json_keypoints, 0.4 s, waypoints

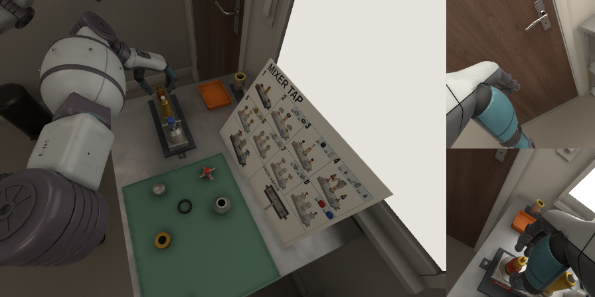R 728 -6 95, 0 1 -100, 100 -4 0, 42, tips 21 27 153, 33 89 154, 9 90 155. L 706 476 205, 0 0 -100, -100 0 0, 119, tips 22 14 152, 30 -130 154, 6 -130 154. Base. Camera 691 -611 618, 23 47 -85, 91 -41 2
{"right": {"points": [727.4, -6.5, 215.4, 696.9, -4.5, 95.3, 759.1, -6.9, 95.6], "thumb": [21.2, 26.8, 153.1], "index": [33.5, 89.1, 154.5], "middle": [8.6, 89.7, 154.6]}, "left": {"points": [705.6, 475.6, 324.9, 636.0, 475.5, 204.9, 775.0, 475.6, 204.8], "thumb": [21.5, 13.7, 151.9], "index": [29.9, -129.7, 153.6], "middle": [5.8, -130.2, 154.5]}, "base": [0.0, 0.0, 0.000]}

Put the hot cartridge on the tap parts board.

{"right": {"points": [728.4, -7.3, 215.2, 701.5, -5.3, 95.1, 756.3, -7.5, 95.4], "thumb": [21.2, 31.3, 153.1], "index": [33.5, 85.1, 154.5], "middle": [8.6, 85.2, 154.6]}, "left": {"points": [705.7, 475.5, 324.8, 636.0, 475.4, 204.9, 775.0, 475.5, 204.7]}, "base": [-0.1, 0.0, 0.000]}
